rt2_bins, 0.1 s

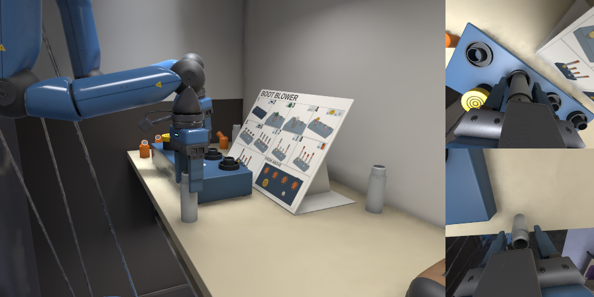R 341 -221 90, 0 0 -100, 26 -96 0, 60. L 437 137 120, 12 8 -99, 58 -81 0, 56. Base. Camera 238 -887 330, 25 94 -24, 97 -26 1

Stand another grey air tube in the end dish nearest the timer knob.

0 128 128 120 128 128 128 93 128 128 128 128 128 128 104 128 128 128
